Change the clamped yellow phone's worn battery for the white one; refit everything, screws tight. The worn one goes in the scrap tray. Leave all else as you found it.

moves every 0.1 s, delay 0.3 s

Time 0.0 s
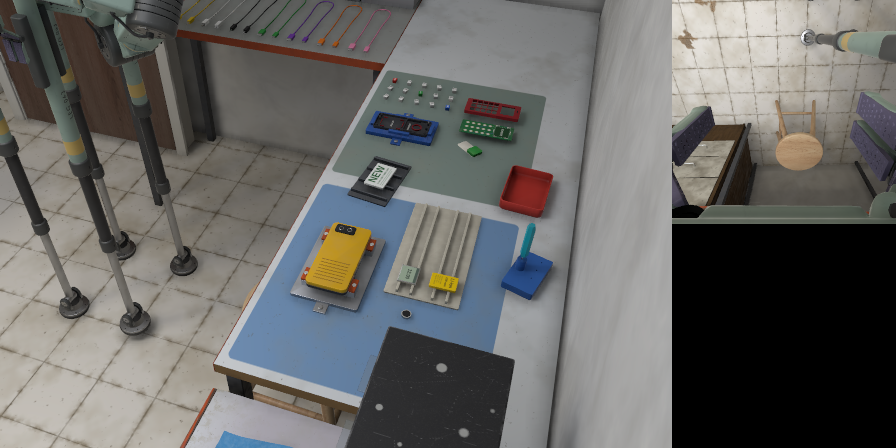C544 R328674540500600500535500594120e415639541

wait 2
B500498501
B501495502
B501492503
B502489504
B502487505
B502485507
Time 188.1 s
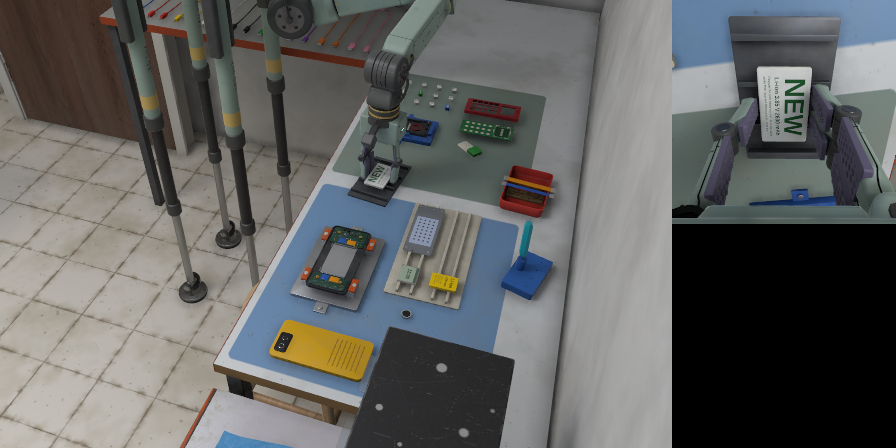C544 R523726528500600500411500545046e559653611

R500500500500500500490
hold
hold
hold
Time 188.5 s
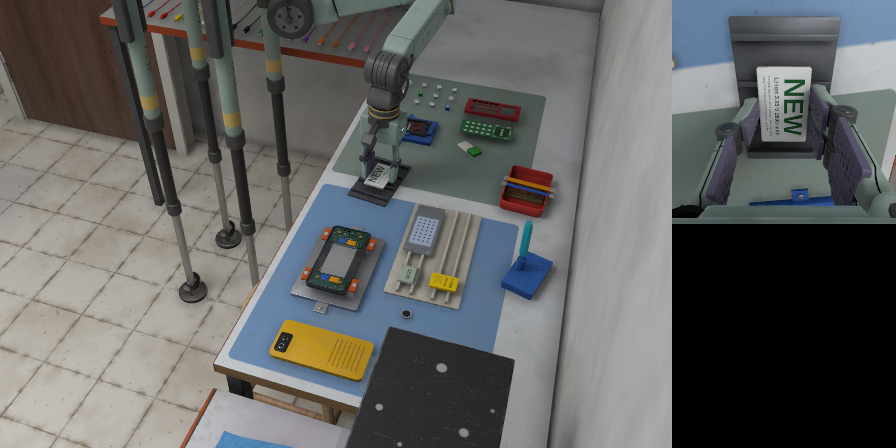C544 R523726528500600500411500545045e559653611

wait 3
R500495500
R500488499500498500500
R498482493501490500500
R495480486501480500500
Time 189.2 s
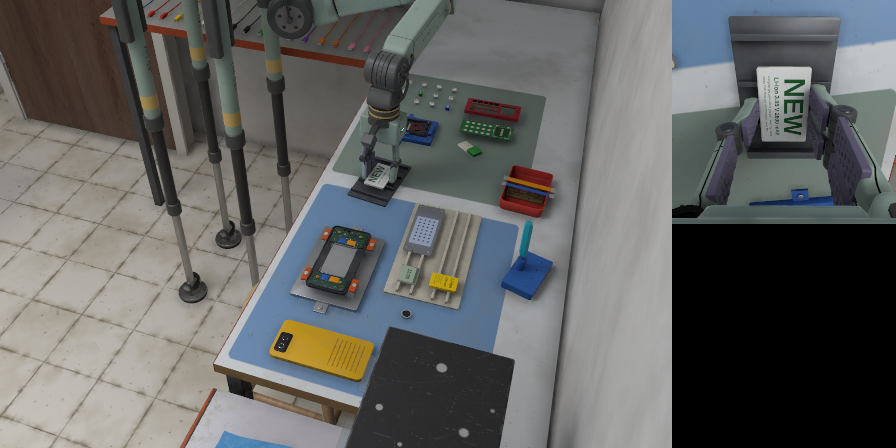C544 R523726528500600500411500545045e559653610

R492482476501467500500e492489475
R490487470501457500500e494501469
R488492465501452500500e491501464
R488496465501450500500e487495464
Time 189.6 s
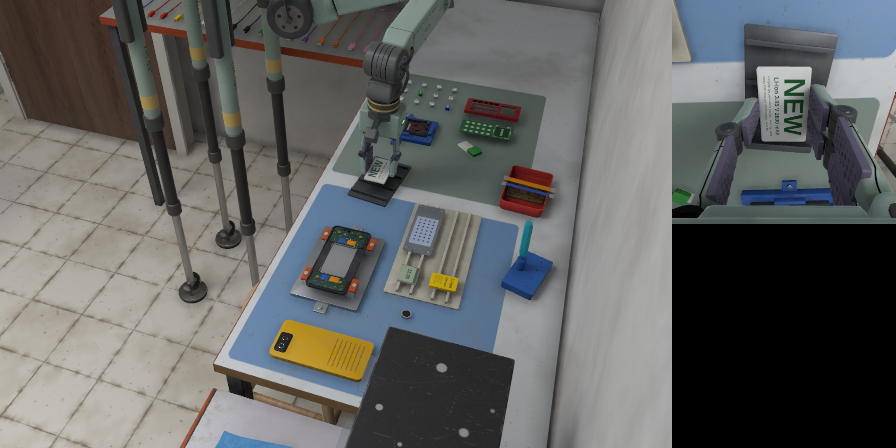C544 R522719525499600500405499531045e557649608

R487497463501448499500e487499464
R488497464501448499500e487505465
R488498464501449499500e484502466
R488497465501449499500
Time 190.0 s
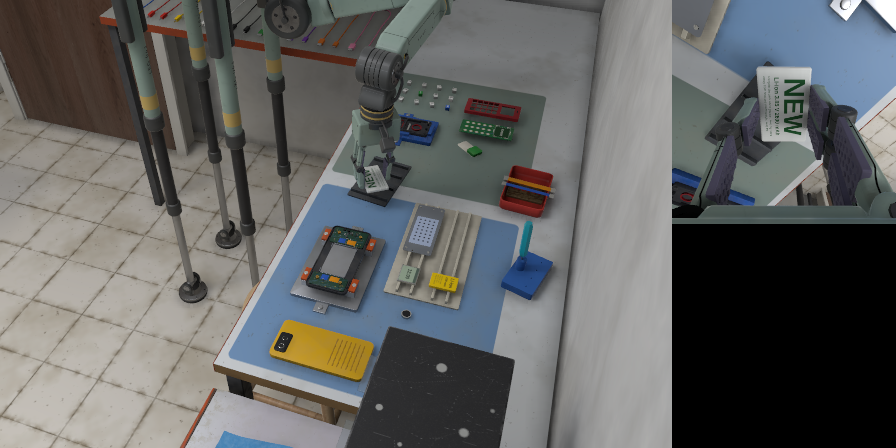C544 R517715511498600502406499465045e553648593

R487496464501448499500
R488497464501448499500
R488498464502449499500
R488497464502449498500
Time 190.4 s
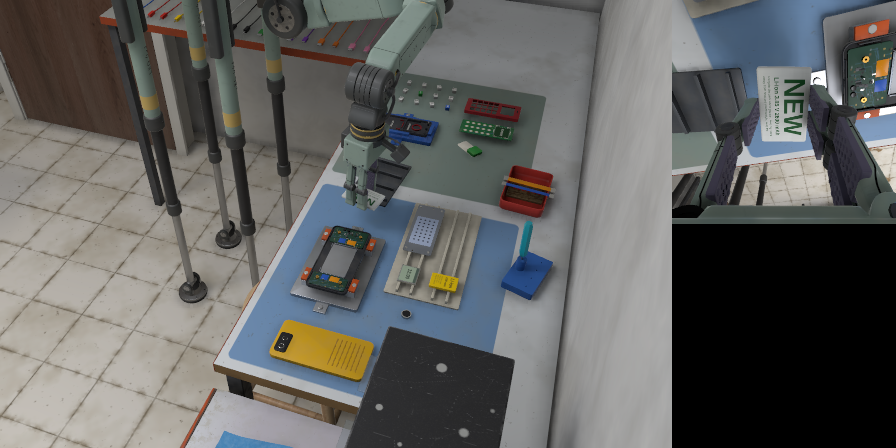C544 R512714496498600503456502410045e546648578

R488497464502449498500
R488498465501450498500
R489501467501453498500
R490504471501459498500
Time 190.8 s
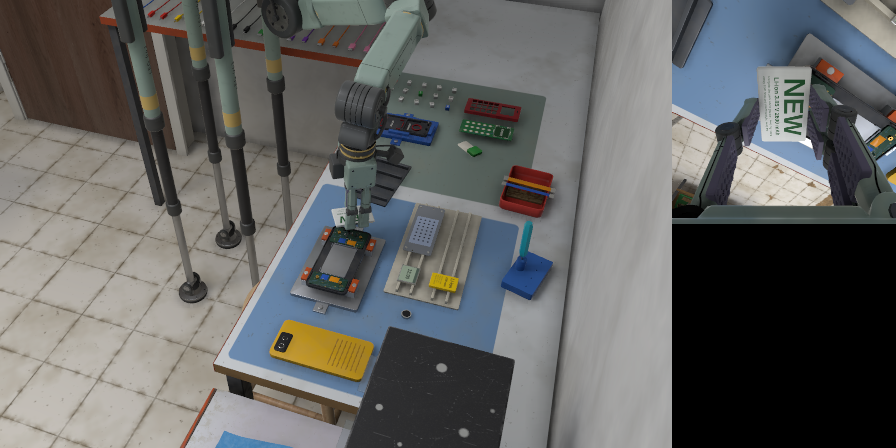C544 R506713478497600505539506408045e531647561

R492508477501467498500
R494511484501476499500e478500485
R497512491501486500500e483494492
R499509495500494500500e489494496
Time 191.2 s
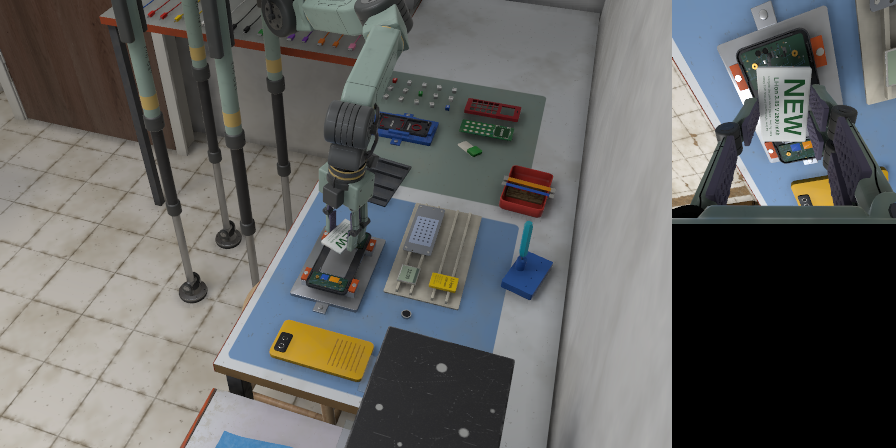C544 R502713466496600505584506446045e521649552

hold
hold
hold
hold
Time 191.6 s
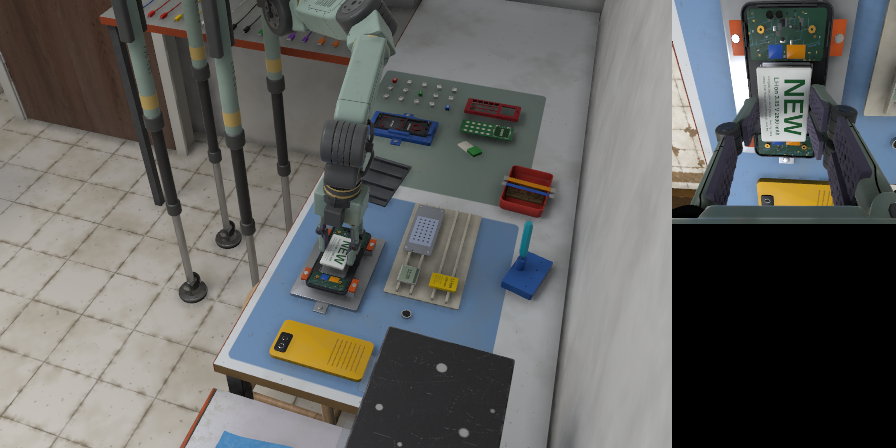C544 R500718462496600506594506467045e514648547

R500503501
R500506501
R500507500
R500506500
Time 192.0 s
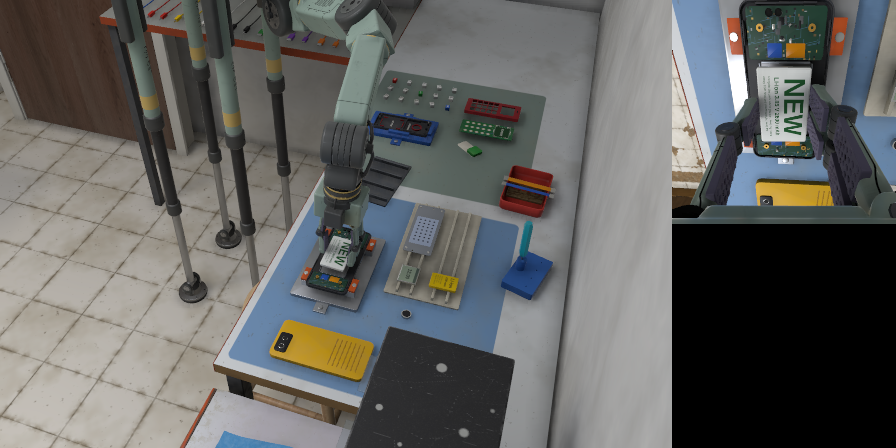C544 R500718462496600506594506467045e514648547

R500505500
R500504500
R501502498500499500500
R501501497
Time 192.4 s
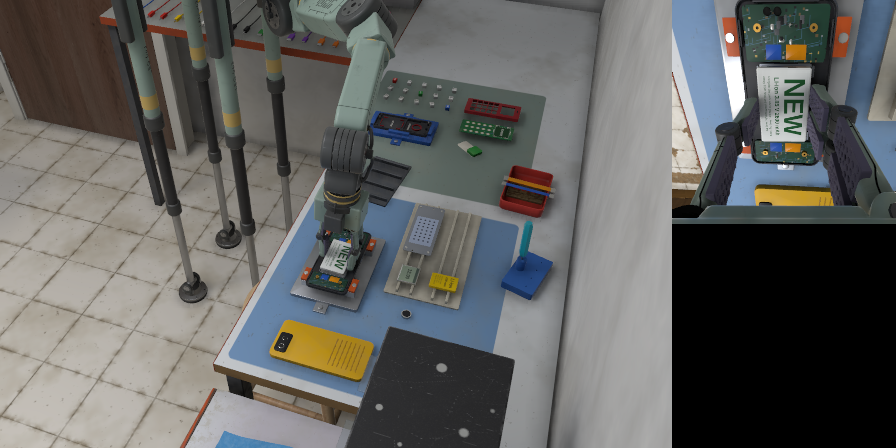C544 R500721462496600506594506467045e514649547

R501501497498500499500e496493500
R500502499497500497500e496486503
R500503499496500496500e494481505
R500503500496500497500e494481505
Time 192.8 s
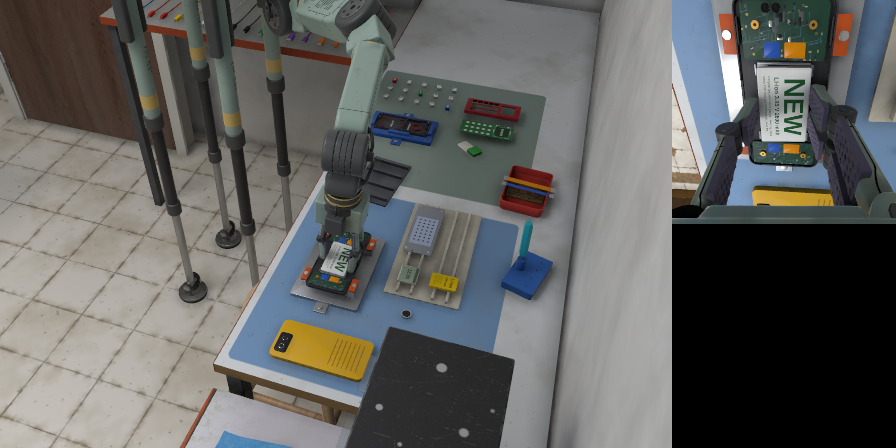C544 R501722461496600505594506467045e514649547

hold
R500502501
hold
hold
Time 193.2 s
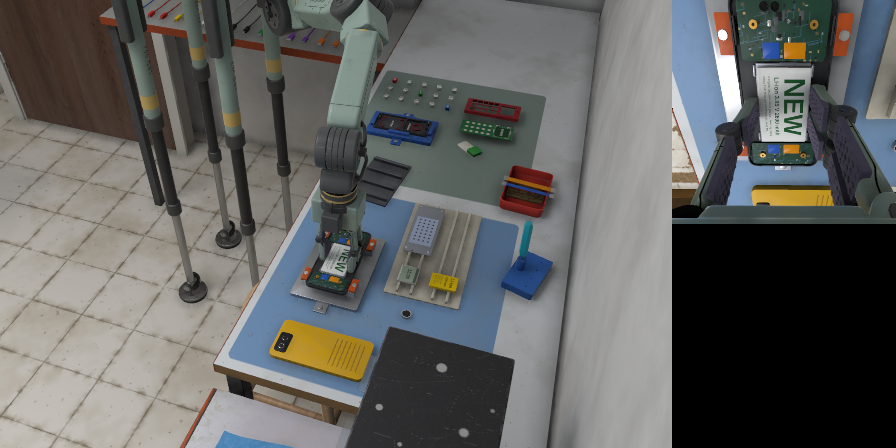C544 R500722461500600501595500467045e512642549

R500502500500500500510
R500502500500500500507
hold
hold
hold
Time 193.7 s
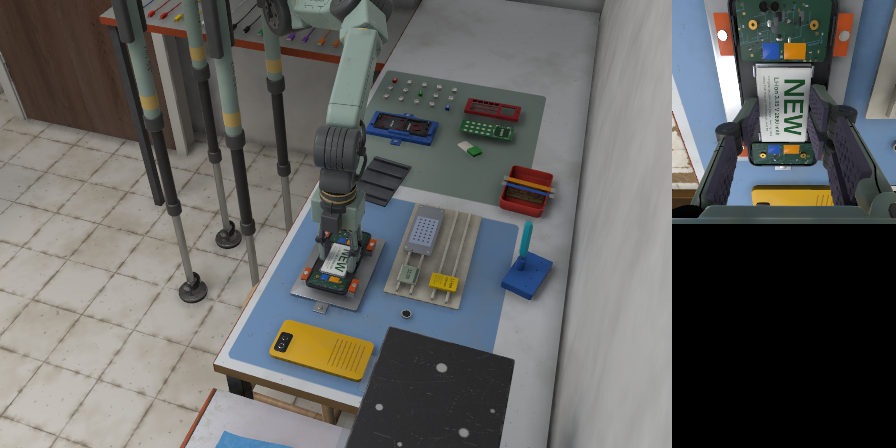C544 R500722461500600501595500467045e512642549

hold
R500496500
R501491501
R505486502500504500500
R510485506500510500540e512498508
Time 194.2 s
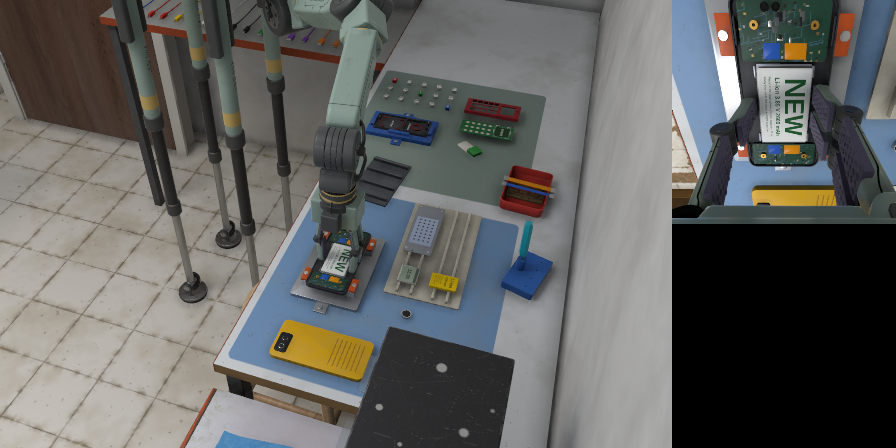C544 R500722462500600500595500467052e512642549

R520488511500518500540e525504513
R530493516500527500540e535509518
R538496521500535501540e537508522
R544497525500541501540e539511526
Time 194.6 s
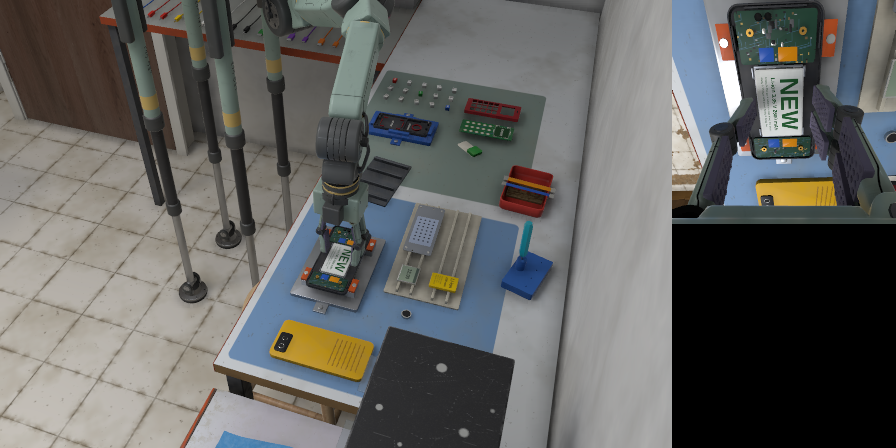C544 R502717463500600500592500461052e514641551

R547499527500544501540e537511528
R547500526501544500535e530508528
R548500526500545500500
R547500526500545500500
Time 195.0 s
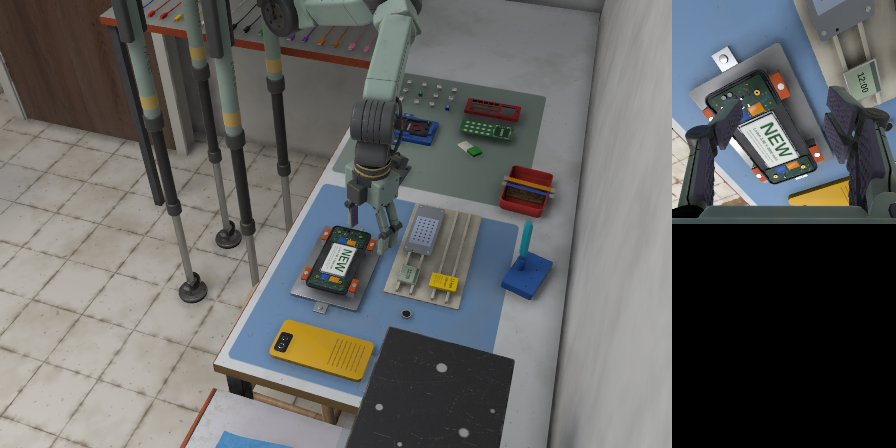C544 R517715471500600500563500423082e529644560

R548501527500545501500
R548501527500545500500
R549500527500546500500
R548500527500546500500
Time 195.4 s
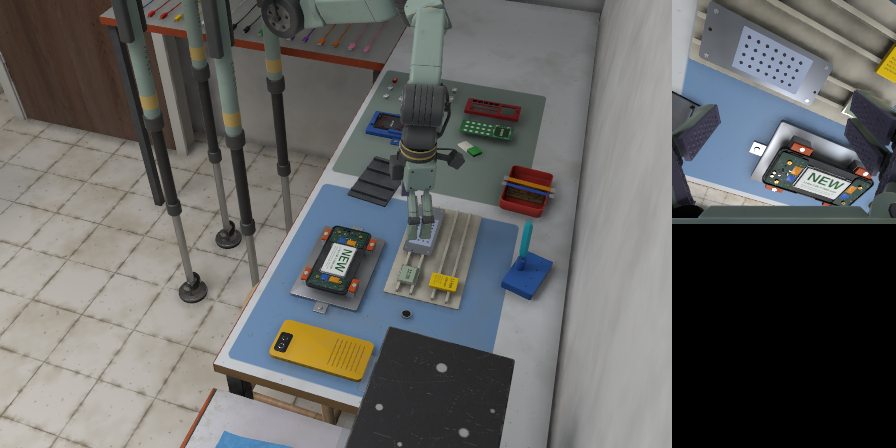C544 R538715482499600500503500400116e542647572

R549500527500546500500
R548500527500545500500
R549500527500545500500
R548500527500545500500
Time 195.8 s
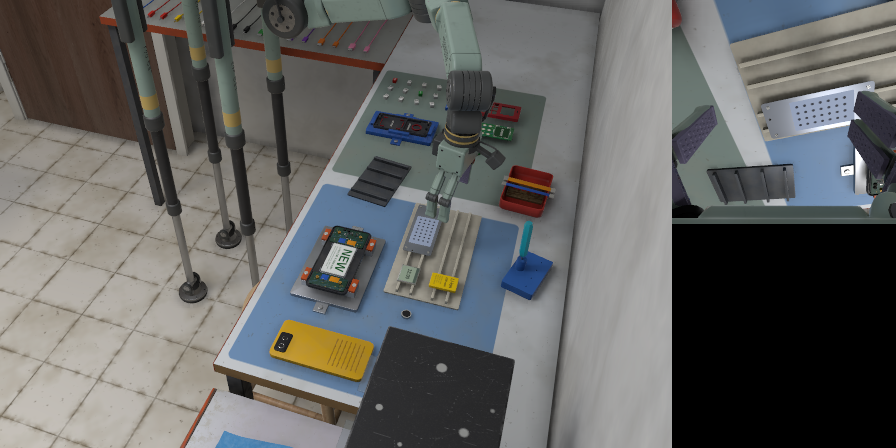C544 R561715495499600500435499424117e551652585

R546501526500544501500
R546502526500544500500
R541504522499539500500
R535505519499533500500
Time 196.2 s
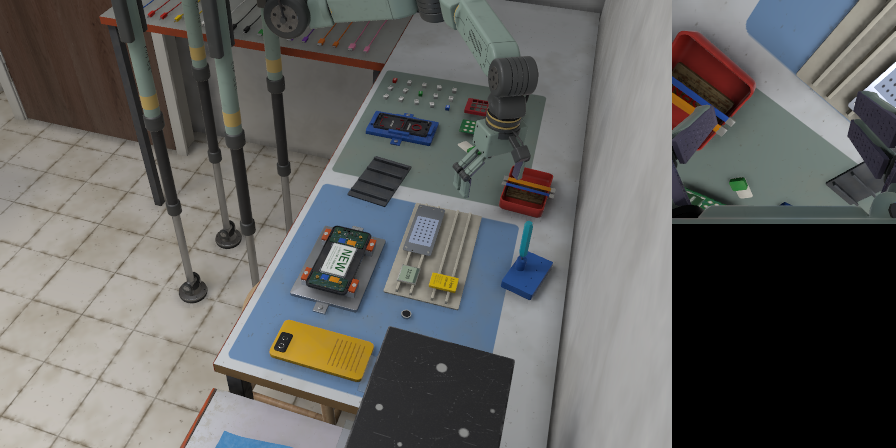C544 R581715506498600501402498480117e555656592

R527508515500526500500
R519511511500519500500
R512512506500512500500
R506510503
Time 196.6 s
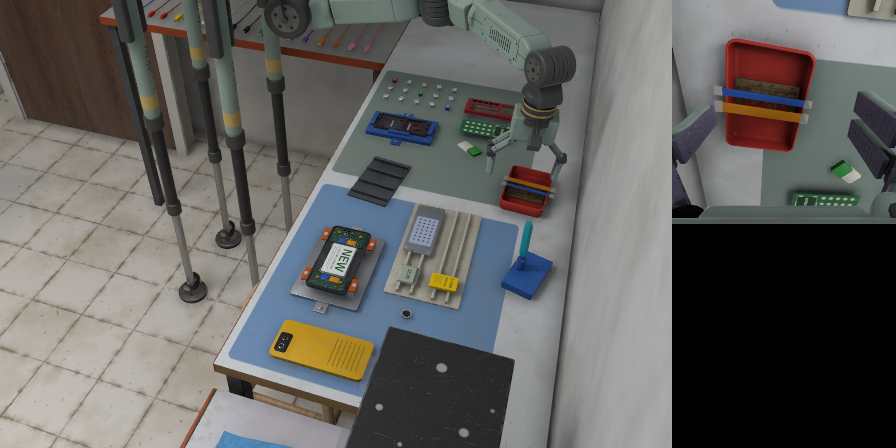C544 R598717515497600501406497533117e557660594

R501505500500501499500
R500501500
hold
R500500500500500500500
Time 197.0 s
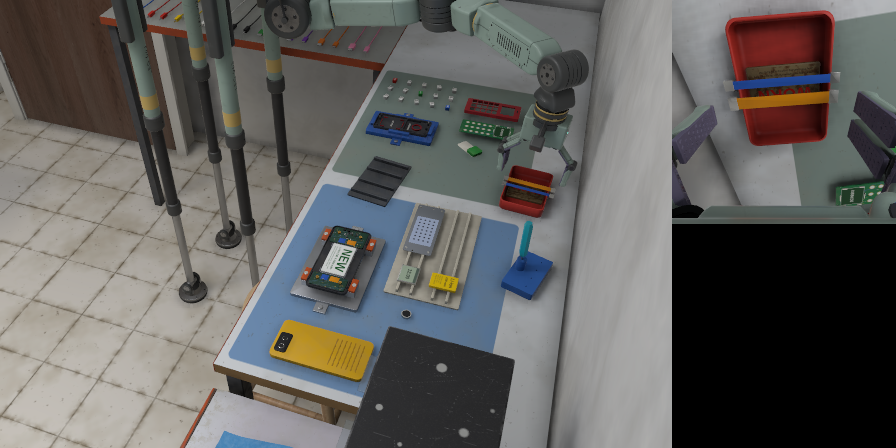C544 R602721518497600501411497546117e557663594

R500501500
R500503500
R500506500
R500509500
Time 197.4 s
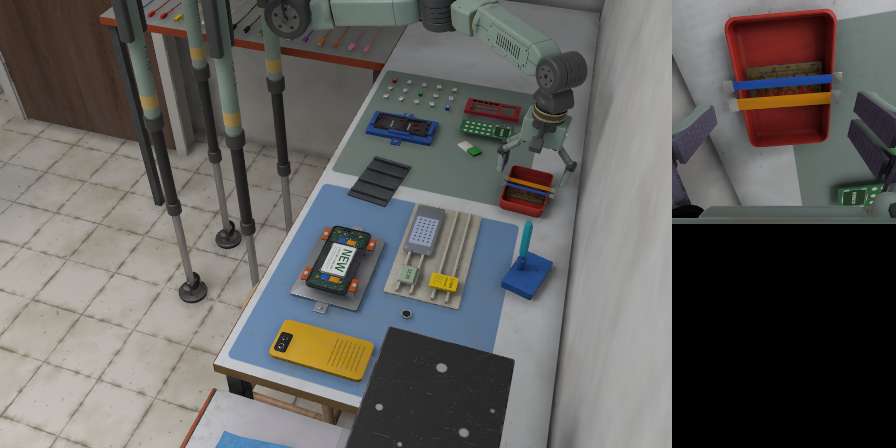C544 R602721518498600501412498547117e557662595

R500510500
R500509500
R500506500
R500503500
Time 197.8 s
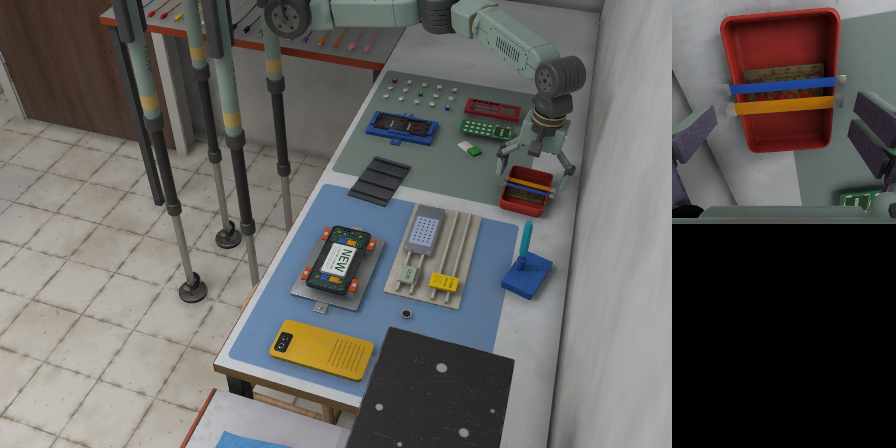C544 R602724518498600501412498547117e558664595

hold
hold
hold
R500500500500500500483
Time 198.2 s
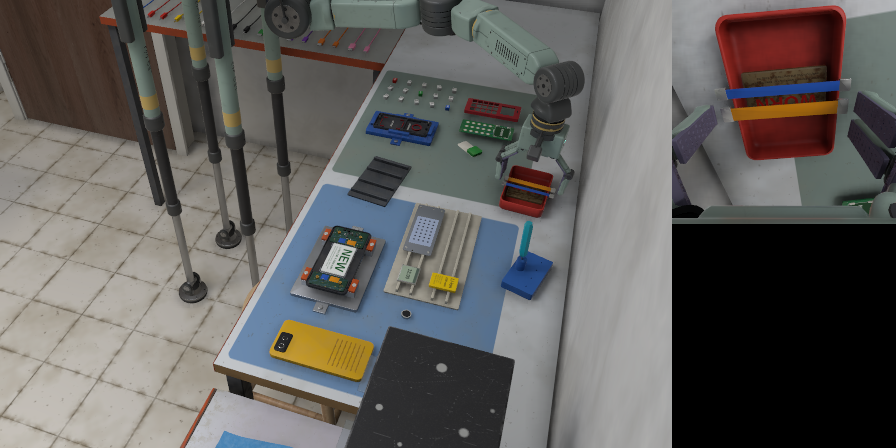C544 R602726518498600501412498547117e558665595

hold
hold
hold
hold
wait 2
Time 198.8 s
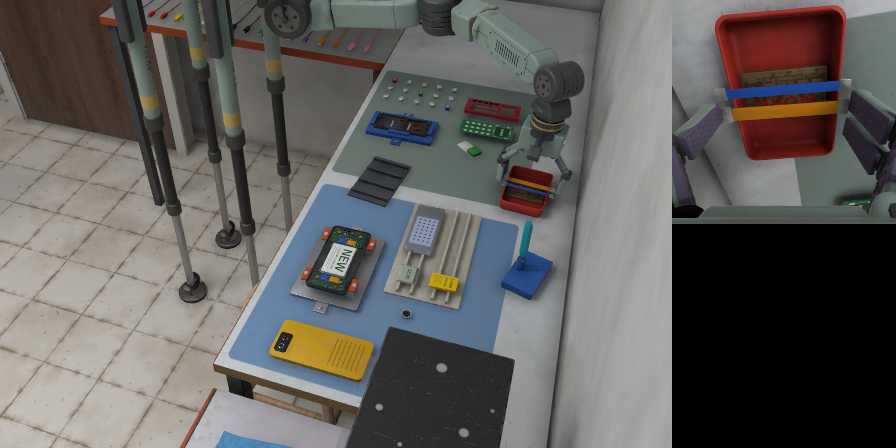C544 R602726518498600501412498547109e558665595

hold
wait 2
R500496500
R498491499
R491486495500504500500
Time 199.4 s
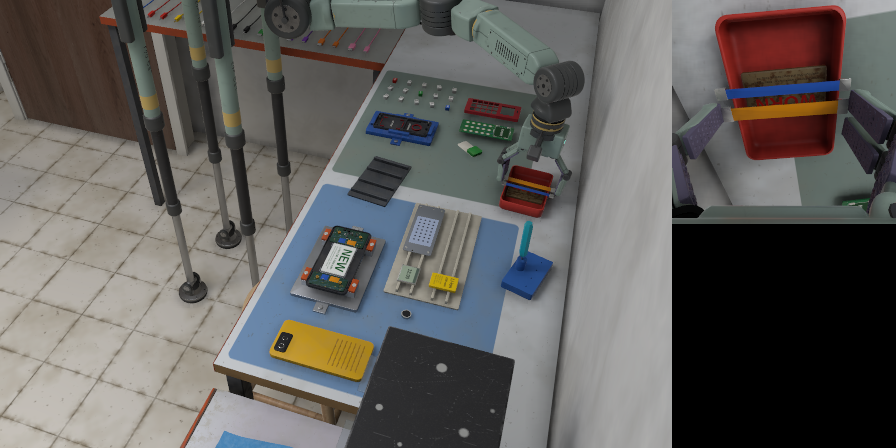C544 R602726518498600501412498547108e558665595

R482484489500508500500
R470486482500513500500
R461489477500517500500
R454494473500520500500
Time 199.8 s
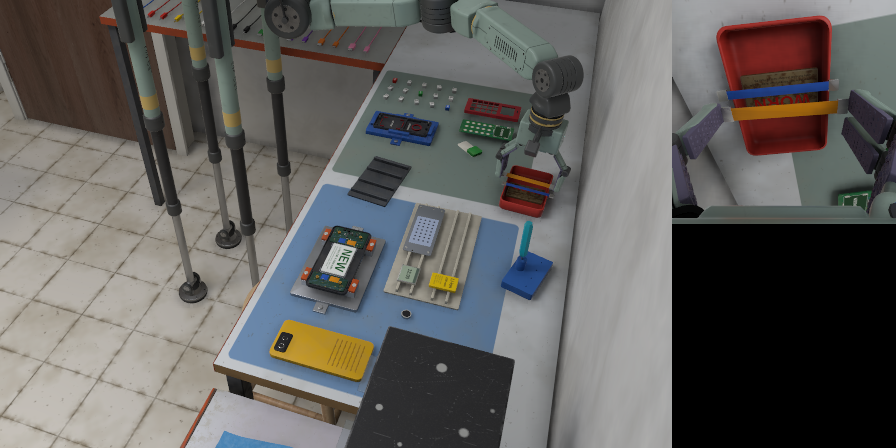C544 R600722516498600501413498550108e558663595

R453496472500521500500
R450497471500522500500
R450497471500522501500
R451498471500521501500
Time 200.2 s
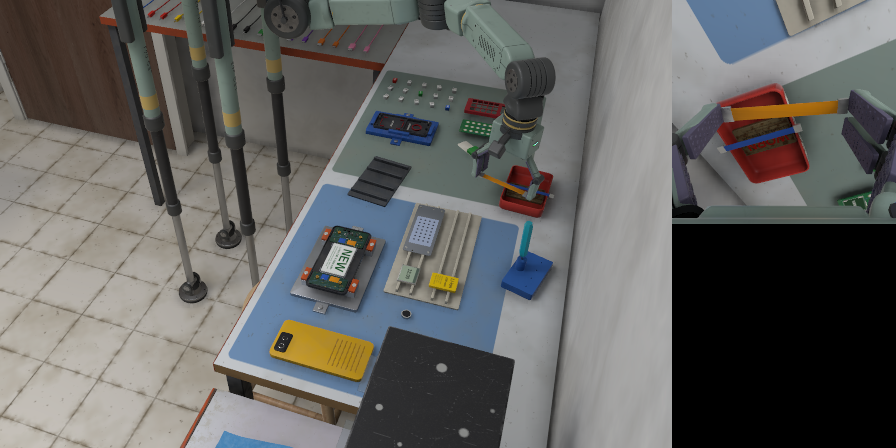C544 R583718506499600501429498570108e556660592

R451499471500521500500
R451499471500522500500
R452498472500521500500
R450499471500522501500
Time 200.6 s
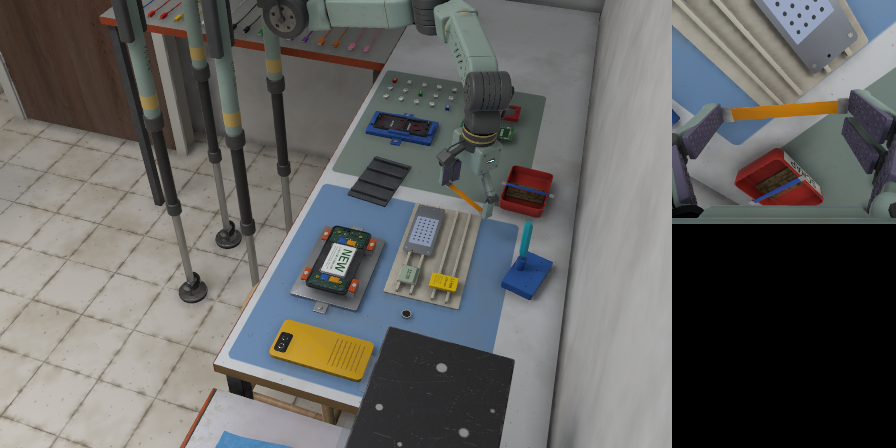C544 R562717494499600502455498589108e552659584

R451499471500521501500
R451498471499521500500
R450498471499522500500
R452499472500521500500
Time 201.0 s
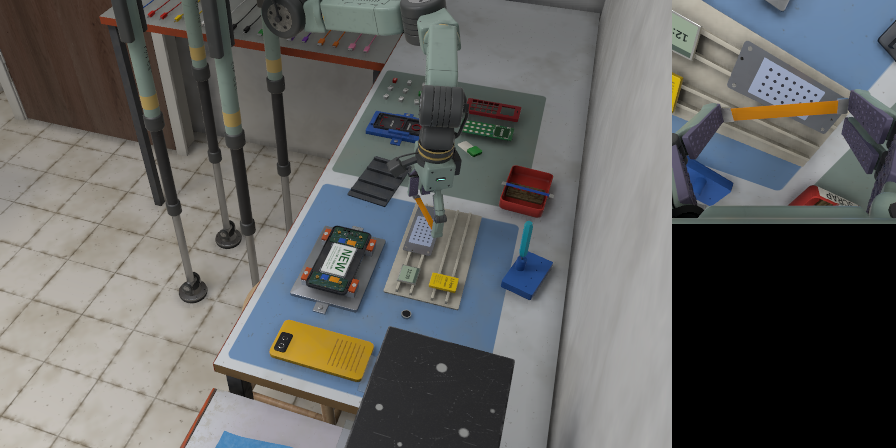C544 R541716482500600503485497599108e546659572

R452501472500521500500
R457503474500519500500
R462505478500517500500
R470509483500513500500
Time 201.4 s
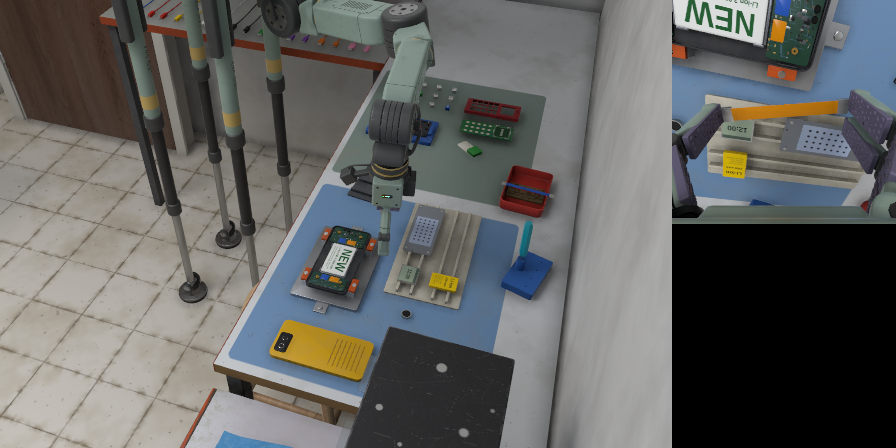C544 R518716469500600503520497598108e532660556

R479512487499509500500
R489511493499505500500
R495509497500502500500
hold
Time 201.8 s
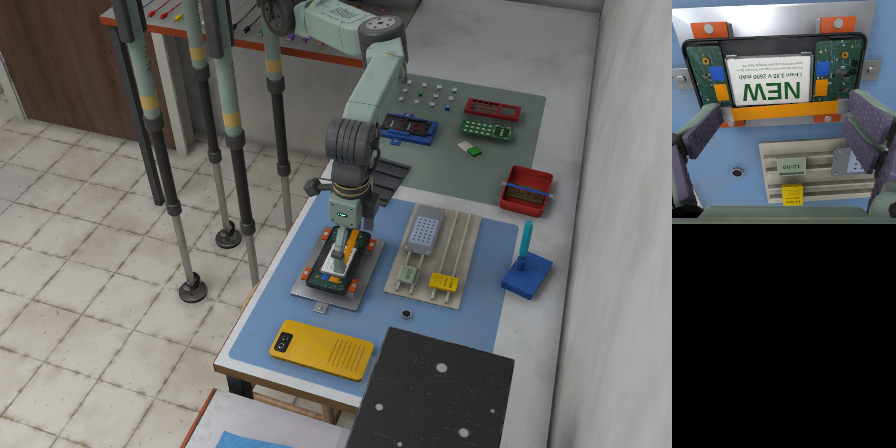C544 R504719461501600503539497592108e522663548

R500502500
hold
hold
R501503500
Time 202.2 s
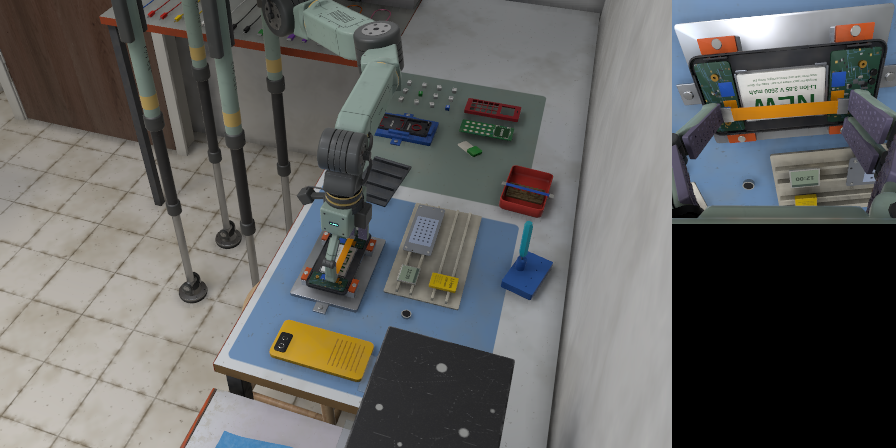C544 R503722460501600503541497591108e521664547

R501505500
R500506500
R500504500
R500502500
hold
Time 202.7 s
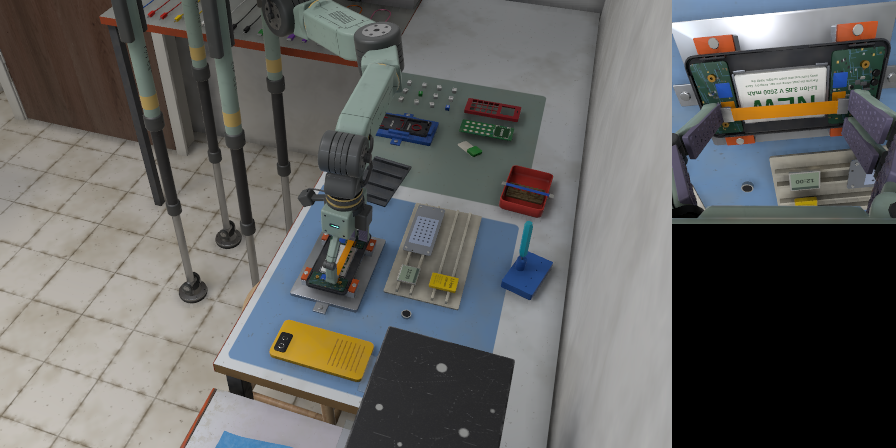C544 R503723460501600503541497591108e521665547

hold
R500500500500500500510
R500500500500500500505
hold
hold
